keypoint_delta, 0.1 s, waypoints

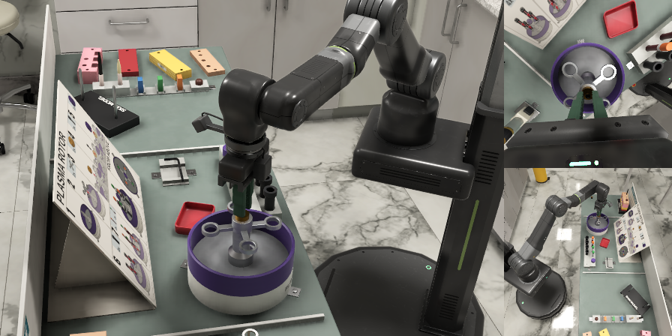R 11 755 994, 0 100 1, 41 -1 91, 16. Base. Camera 932, 2 56 83, 100 -4 0

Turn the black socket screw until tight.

R501500500535501499462500502 B500500500
